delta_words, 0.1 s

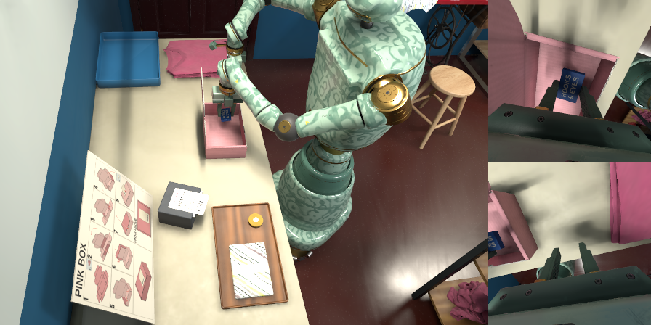R 50 1014 1222, 0 100 0, -12 0 99, 36. L 30 1044 1039, -1 100 1, 99 1 13, 40. Base. Camera 1123, 8 79 61, 100 -10 0

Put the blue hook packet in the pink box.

R right 0 L left 1 down 48 away 4 tipaway 0 close 3 B500500500
